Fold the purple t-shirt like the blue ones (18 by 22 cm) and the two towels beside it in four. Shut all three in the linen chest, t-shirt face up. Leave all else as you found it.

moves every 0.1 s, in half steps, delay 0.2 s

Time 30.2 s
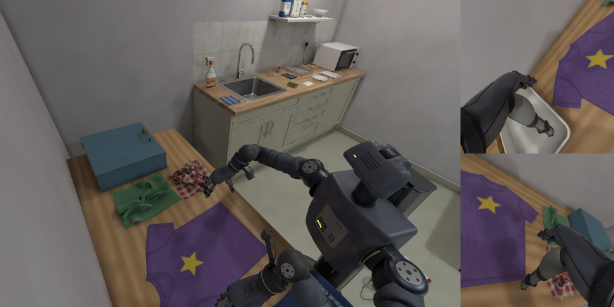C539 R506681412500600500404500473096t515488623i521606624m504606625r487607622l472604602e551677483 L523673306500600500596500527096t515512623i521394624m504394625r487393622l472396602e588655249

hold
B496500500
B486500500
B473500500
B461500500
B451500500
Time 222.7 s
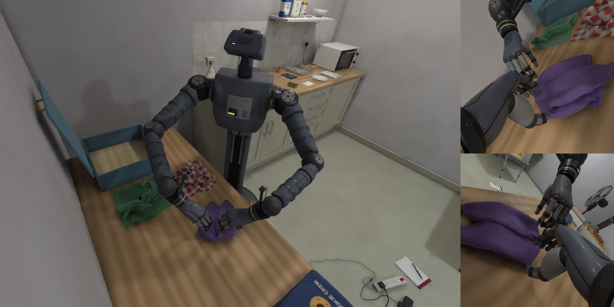C539 R488703387516599495594483469049t514515625i521579626m504579625r487580622l472582610e426643464 L520701383482598501598518494049t515485624i521421625m504421625r488421621l473419609e606649434

hold
L500498500
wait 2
R500506500e502496496 L500506500
R500512500 L500514500
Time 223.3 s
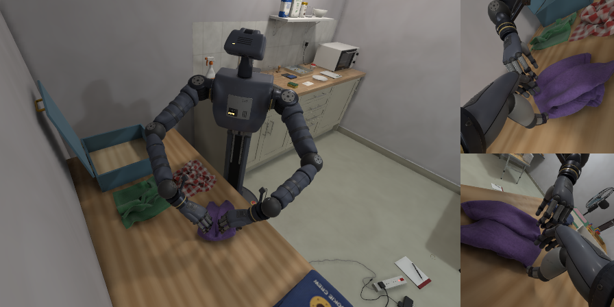C539 R488704387516599495594483469049t514515625i521579626m504579625r487580622l472582610e427643464 L520701383482598501598518494049t515485624i521421625m504421625r488421621l473419609e606649434

R500520497 L500522500
R500528497 L499528498
R499528496 L500530497
R499526496 L500530500
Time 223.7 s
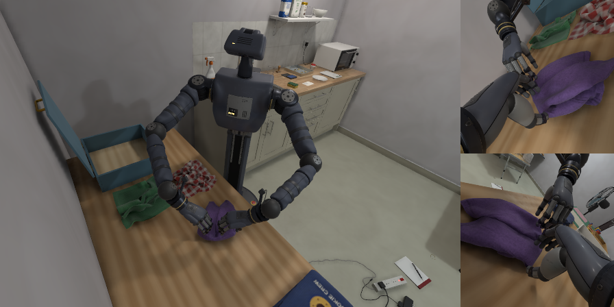C539 R488706386516599495594483469049t514515625i521579626m504579625r487580622l472582610e428643464 L520704383482598501598518494049t515485624i521421625m504421625r488421621l473419609e605650434

R499524498 L500526500
R499522498 L500522500
R499518498 L500518500
R502512499 L500512500
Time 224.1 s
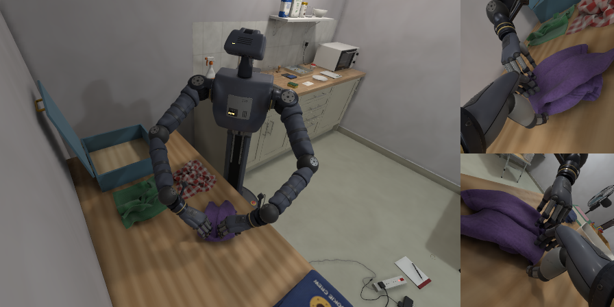C539 R488712386516599495594483469049t514515625i521579626m504579625r487580622l472582610e431647463 L519711383482598501598518494049t515485624i521421625m504421625r488421621l473419609e603653435

hold
L500502500
hold
hold
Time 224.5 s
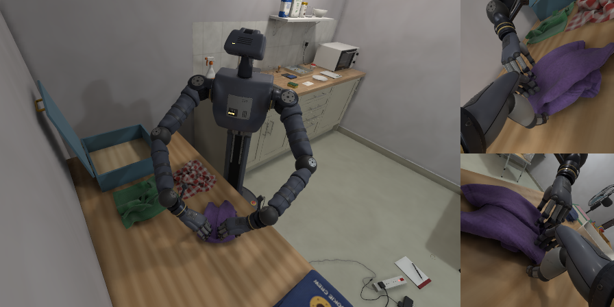C539 R488715385516598495594483469049t514515625i521579626m504579625r487580622l472582610e433648463 L520713382482598501598518494049t515485624i521421625m504421625r488421621l473419609e601654436

Rt501503500i500498500m500498500r500498500 Lt500497500i500501500m500501500r500502500l500501500
Rt501507500i500495500m500495500r500495500l500496500 Lt500494500i500505500m500505500r500505500l500504500
R500502500i500494500
Rt500505500i500494500m500495500r500495500 Lt500495500i500505500m500505500r500505500l500504500
Rt500505500i500494500m500495500r500495500l500496500 Lt500496500i500505500m500505500r500505500l500504500
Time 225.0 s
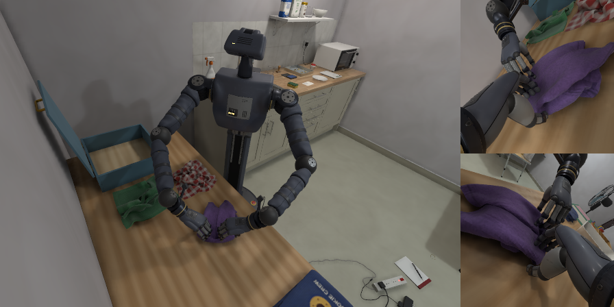C539 R488715385516598494594483469040t515520625i521575626m504575625r487576622l472579610e433648463 L520714382482598501598518494041t515481624i521425625m504425625r488424622l473422609e601654436

Ri500494500m500495500r500495500 Lt500496500i500505500m500505500r500505500l500504500
Rt500505500i500493500m500495500r500495500l500496500 Lt500496500i500505500m500505500r500505500l500504500
Rt500505500i500493500m500495500r500494500l500496500 Lt500496500i500505500m500505500r500505500l500504500
Rt500505500i500493500m500495500r500494500l500496500 Lt500496500i500505500m500505500r500505500l500505500
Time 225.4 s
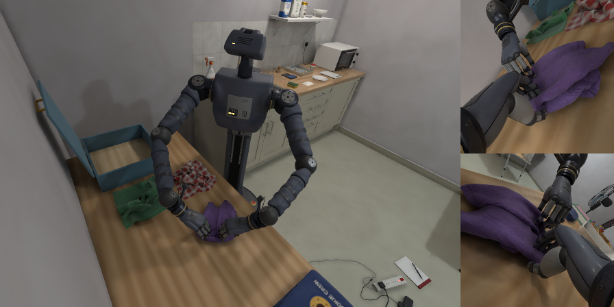C539 R488715385516598495594483469029t515525625i521569626m504570625r487570622l472575610e433648463 L520714382482598501598518494031t515476624i521431625m504430625r488430622l472426609e601654436

Rt500505500i500492499m500495500r500494500l500495500 Lt500496500i500505500m500505500r500505500l500505500
Rt500505500i500492499m500495500r500494500l500495500 Lt500496500i500505500m500505500r500505500l500505500
Rt500505500i500492499m500495500r500494500l501494500 Lt500495500i500505500m500505500r500505500l500505500
Rt500505500i500494500m500495500r500494500l501494500 Lt500495500i500505500m500505500r500505500l500505500
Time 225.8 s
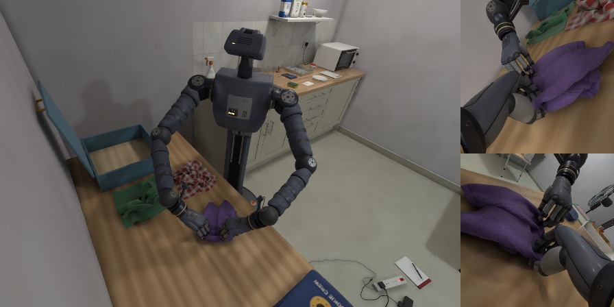C539 R488715385516598495594483469017t515531625i521562626m504564625r487563622l472569610e433648463 L520713382482598501598518494021t515472624i521436625m504436625r488436622l472432609e601654436

Rt500506500i500494500m500495500r500494500l500494500 Lt500495500i500505500m500505500r500505500l500506500
Rt500506500i500493500m500495500r500494500l500494500 Lt500495500i500506500m500505500r500505500l500506500
Rt500507499i500492499m500494500r500494500l500494500 Lt500495500i500506500m500506500r500505500l500506500
Rt500507499i500490498m500494500r500494500l500494500 Lt500495500i500506500m500506500r500505500l500506500
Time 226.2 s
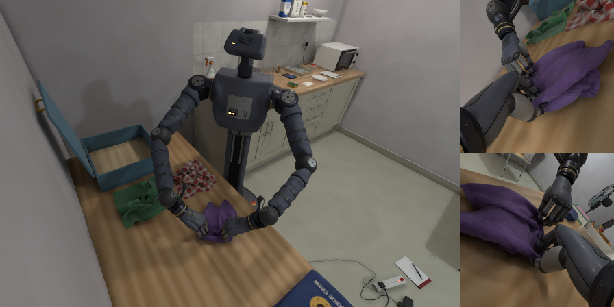C539 R488715385516598494594483469007t515536625i521557627m504558626r487556622l472562610e433648463 L520713382482598501598518494011t515467625i521442626m504441626r488442622l472439609e601654436

Rt500508499i500493498m500494499r500494500l500494500 Lt500494499i500507499m500506499r500505500l500506500
Rt500505499i499495498m500493499r501495499l500494500 Lt500493500i500508499m500507499r500505500l500506500
Rt500504499m500492499l500494499 Lt500493499i500508498m500508498r500506500l501506500
Rl500495499 Lt500497499
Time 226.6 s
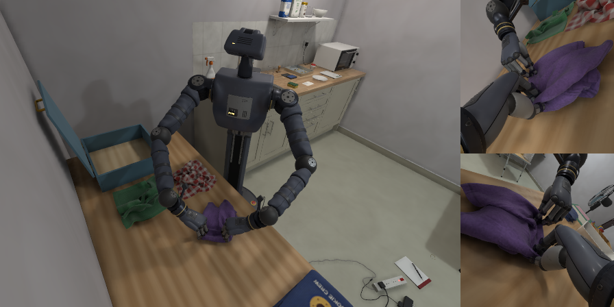C539 R488715385516598494594483469002t515536626i522553626m504555627r487549622l472555610e433648463 L520713382482598501598518494004t515464625i521446626m504445627r488447622l472446610e601654436

Rt501519494i499490497m500495497 Lt501483494i499510496m501507496
Rt504537485i498481492m501491494 Lt503466485i498518492m501511494
Rt507550472i497474486m501487491 Lt506453474i497525487m501515491
Rt507549471i497472485m502485491 Lt507453472i497527486
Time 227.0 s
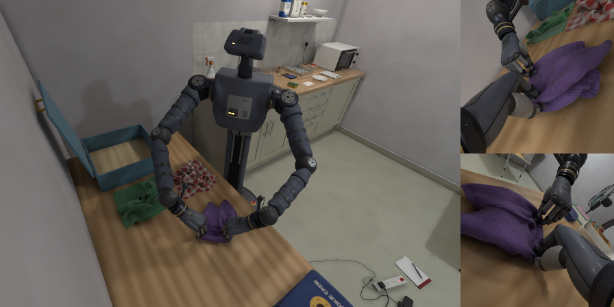C539 R488715385517598494594483469001t515536626i521552626m504553627r488547621l472549609e433648463 L519713382482598501598518494002t515464625i521448626m504447627r488452622l473451610e601654436

Li498528486
hold
hold
L500502500
R498504501
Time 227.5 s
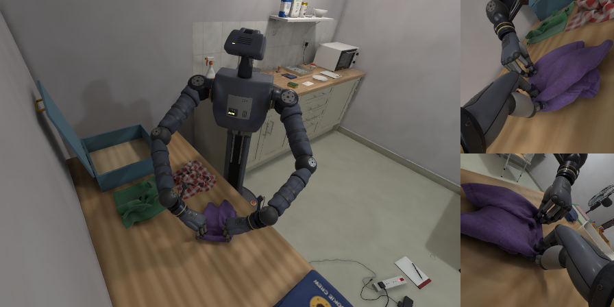C539 R488715385516598494594483469000t515539625i521554627m501553626r488547621l472549609e433648463 L520713382482598501598518494001t516462625i522447627m509447627r488453622l473451610e601654436

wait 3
L500502500
R500506500
hold
hold
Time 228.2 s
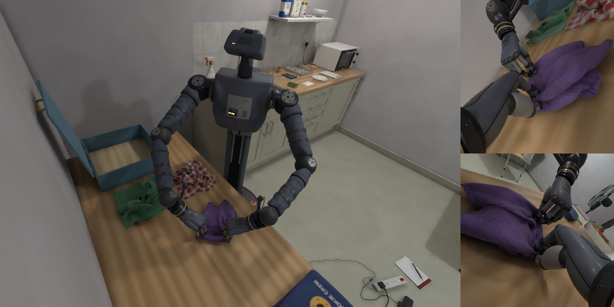C539 R488715385516598494594483469000t515539625i521554627m501553626r488547621l472549609e433648463 L520714382482598501598518494001t516462625i522447627m509447627r488453622l473451610e601654436

hold
L500502500
R498506501
L500502500
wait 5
L499502498
hold
hold
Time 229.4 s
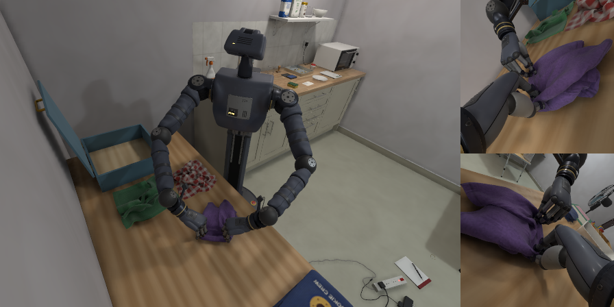C539 R488715385517598494594482469000t515539625i521554627m501553626r488547621l472549609e433648463 L519714383482598501598518494001t516462625i522447627m509447627r488453622l473451610e601654436

hold
R497498503501498502500 L503494497500502497500
R495486507501496504500 L506484498500506494500e504480489
R494474508501494507500 L507472496499508493500
R492464509502494509500 L507462496499508493500
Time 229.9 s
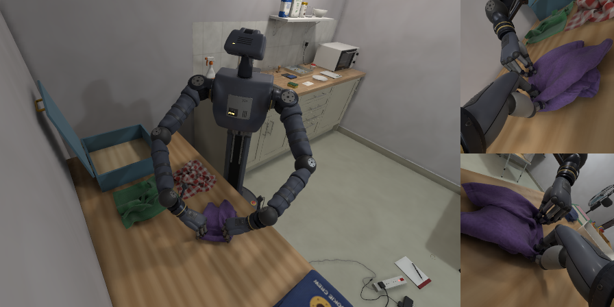C539 R488715385516599495594483470000t515539625i521554627m501553626r488547621l472549609e433648463 L520714382483599501598517493001t516462625i522447627m509447627r488453622l473451610e601654435

R494456511504494507500e480466496 L509458498499510493500
R494456511502494509500e479462497 L511460501498510491500
R495458512498496507500e474466501 L510460505495506494500
R493458514494498505500e468474512 L508460506493502498500
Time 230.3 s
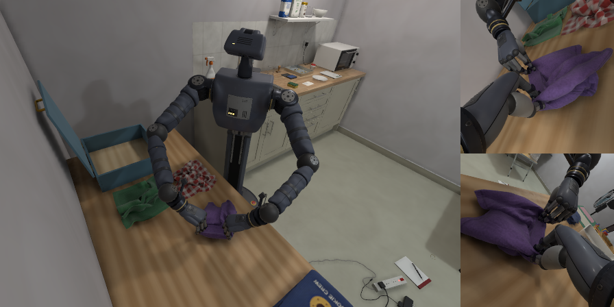C539 R487708388511599497596488474000t515539625i521554627m501553626r488547621l472549609e429643463 L521706382488599501598512486001t516462625i522447627m509446627r488453622l473451610e601648432

R495458515491498502500e466478516 L509462511492502499500
R496458517491500502500 L510462512490500501500
R497460518490500504500 L509462513489500502500
R499460520490500504500 L510462512489500502500
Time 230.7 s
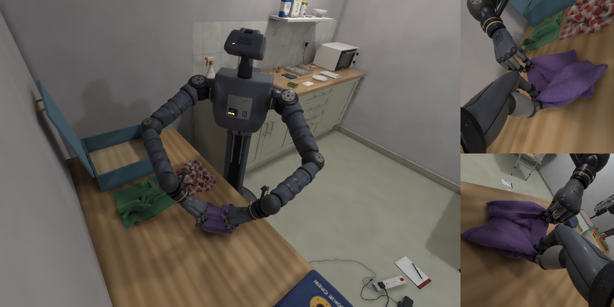C539 R486697391508599492597491477000t515540625i521554627m501553626r488547621l472549609e421635465 L522697384490599496598509482001t517462625i522446627m509445627r488453622l473451610e608644432

R499460520490502504500 L510462515490498501500t505455473
R499458517490502504500 L509462516490498501500
R499458517490500504500 L507460515489500502500
R499458514490500504500 L508460512489500502500
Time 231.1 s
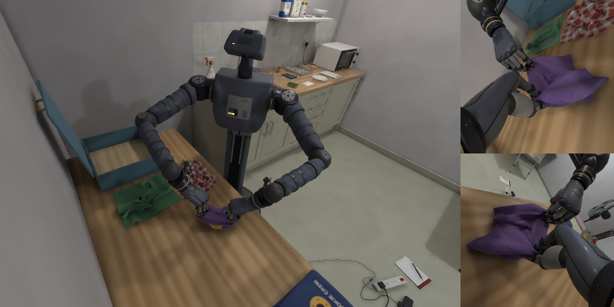C539 R487689394506599485597491477000t515540625i521554627m501553627r488547621l472549609e416632468 L523689387488599489598509482001t517461625i522446627m509445627r488453622l473451610e613642433

R499458511490500504500 L508460509490498501500
R498458510489500502500 L507458508490498501500e521478503
R498456507489500502500 L505458503489500502500e521476503
R497456503487502503500 L504458502486500502500
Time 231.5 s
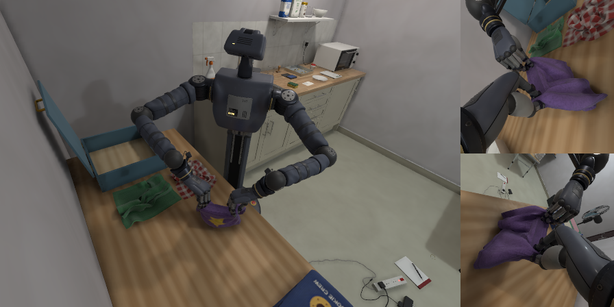C539 R488680397504597477597491478000t515540625i521554627m501553627r488547621l472549609e412627471 L524680390487597481598509481001t517461625i522446627m509445627r488453622l473451610e618639435

R497456503485502505500e485470510 L506458500484498503500
R497456503485500505500 L506458500484498503500
R497456503484500503500 L504456502484500503500
R497456503483500504500 L504456502484500503500
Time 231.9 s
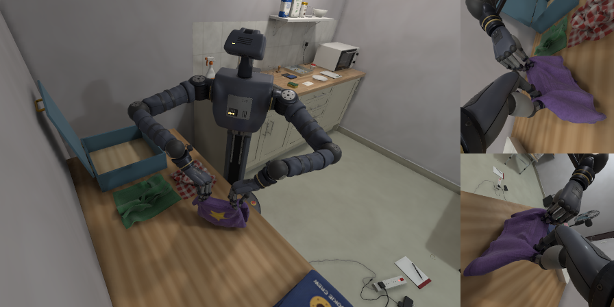C539 R488671398502595467597491479000t515540625i521554627m501553626r488547621l472549609e409622473 L524671390485594471597510480001t517461625i522446627m509445627r488453622l473451610e622635435

R496456501483500504500 L503456500484500503500
R496456501484502503500 L504456499483498502500
R497456503485502505500 L506456500483498502500
R497456503485500505500 L506456500484500503500
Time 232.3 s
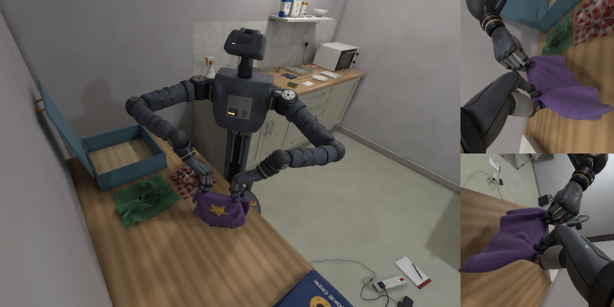C539 R488660398500589454598490481000t515540625i521554627m501553626r488547621l472549609e406617476 L524660390482589459597510478001t517461625i522446627m509445627r488453622l473451610e626631436

R496460501487500503500 L504462499487500503500
R497466500487502503500 L504468499489498502500
R497474500490502504500 L504474499490498501500
R496482501494500502500 L504482499493500501500
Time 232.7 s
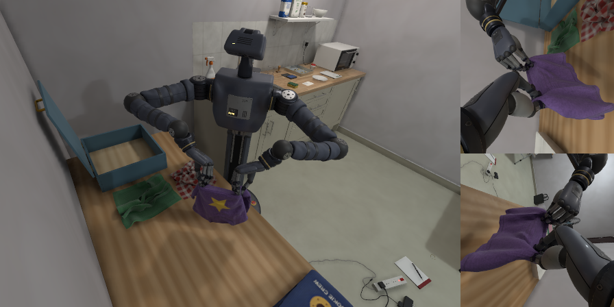C539 R488651398498584445598491482000t515540625i521554627m501553626r488547621l472549609e404614477 L524651390480584449597510477001t517461625i522446627m509445627r488453622l473451610e628629437

L503490497
R496496498
hold
hold
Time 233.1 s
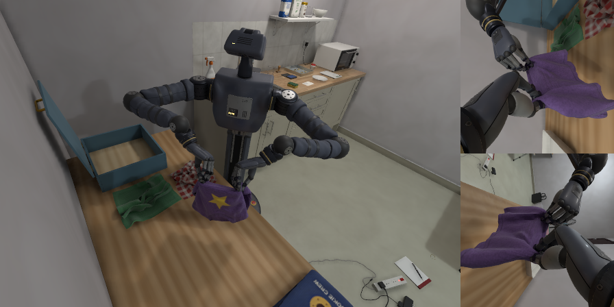C539 R488648398497582442598491482000t515540625i521554627m501553626r488547621l472549609e404614478 L524648390479581446597510477001t517461625i522446627m509445627r488453622l473451610e628628437

hold
hold
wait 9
B506500500
B517500500
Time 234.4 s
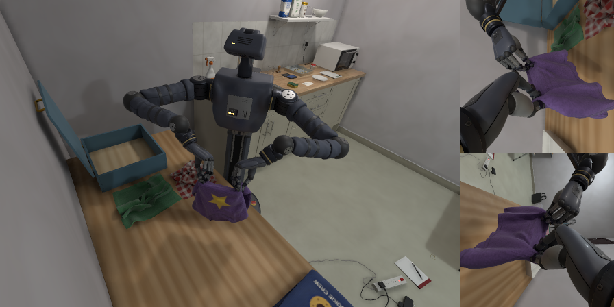C539 R488647398497582442598491482000t515540625i521554627m501553626r488547621l472549609e404614478 L524648390479581446597510477001t517461625i522446627m509445627r488453622l473451610e628628437

B526500500
B525500500
B514500500
hold
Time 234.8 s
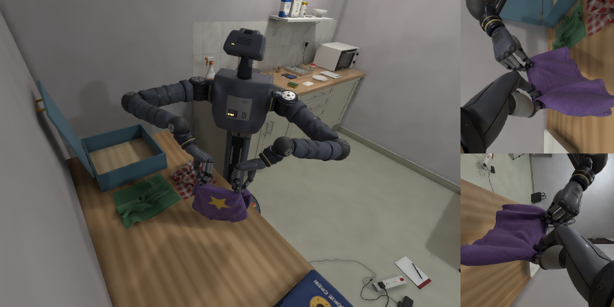C539 R487647390497582442598491482000t515540625i521554627m501553626r488547621l472549609e402613469 L522648383479581446597510477001t517461625i522446627m509445627r488453622l473451610e626628428

hold
hold
hold
R494506490
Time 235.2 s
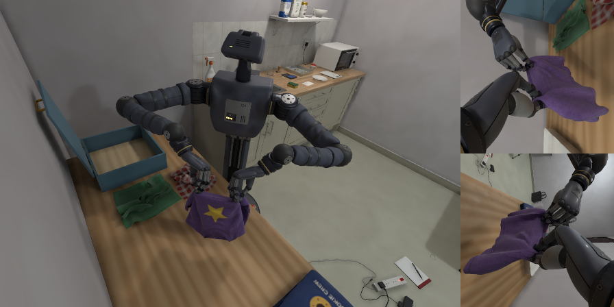C539 R486647388497582442598491482000t515540625i521554627m501553626r488547621l472549609e402613468 L522648381479581446597510477001t517461625i522446627m509445627r488453622l473451610e626628427

L501508486
hold
hold
hold
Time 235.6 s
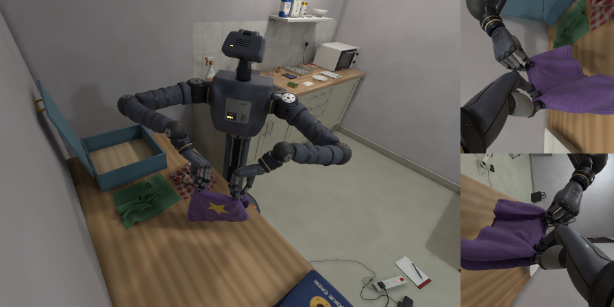C539 R486648387497582443598491482000t515540625i521554627m501553626r488547621l472549609e402614468 L522648380479582446597510477001t517461625i522446627m509445627r488453622l473451610e626628427

R500500500500500500500 L500500500500500500500
R500502497 L500502497
R500502506503500500500 L502502506502500499500
R500498518503500500500 L506500519504500499500
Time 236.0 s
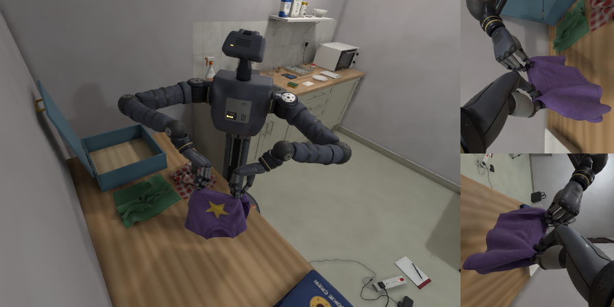C539 R486647389497582442598491482000t515540625i521554627m501553626r488547621l472549609e402614468 L522647381479581446597510477001t517461625i522446627m509445627r488453622l473451610e626628427

R503496531504502499500 L509498532506498498500
R506498540509502498500 L511498538507498496500
R507502542510500499500 L511502541509500498500
R506504540510500499500 L510504539509500498500
